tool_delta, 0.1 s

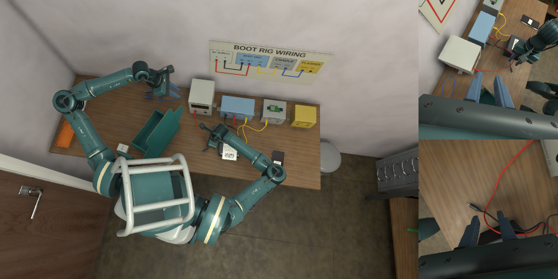R 12 1229 400, -21 97 10, 31 -3 95, 35. L -143 965 544, 55 83 3, 4 0 -100, 24. Base. Camera 1322, 0 95 32, 100 0 0

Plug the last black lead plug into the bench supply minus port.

R498486528509498474500 B500500500
